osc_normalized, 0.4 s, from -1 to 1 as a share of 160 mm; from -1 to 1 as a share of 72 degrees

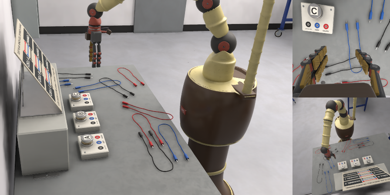R 637 -310 1018, 3 1 -100, 15 -99 -1, 76. Base. Camera 929 1383 1736, -30 -83 -48, -95 30 8

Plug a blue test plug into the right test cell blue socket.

[0.315, -0.088, -0.567, 0.002, -0.024, 0.055, 0.55, 0.000, 0.000, 0.000]
